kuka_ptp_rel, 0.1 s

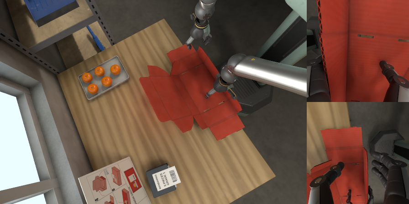R joints 106 41 -117 116 -71 5 -15, 465 -206 903, -1 0 -100, -100 5 1, 69, tips 0 -44 145, 23 42 147, 0 43 146, -23 43 147. L joints 96 13 -123 96 -57 4 -9, 482 55 799, -2 0 -100, 100 -2 -2, 106, tips 0 65 144, 23 -56 147, 0 -59 147, -23 -57 146. Torso joints 725. Base. Camera 861 210 1716, -4 -29 -96, -87 47 -11

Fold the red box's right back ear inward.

R: PTP_REL {A1 -0.08, A2 1.07, A3 -0.19, A4 2.09, A5 -0.12, A6 -1.30, A7 0.91}
R: GRIP(69.6)
L: PTP_REL {A1 -0.06, A2 -0.03, A3 -0.03, A4 -0.09, A5 0.03, A6 0.00, A7 -0.05}
L: GRIP(91.2)
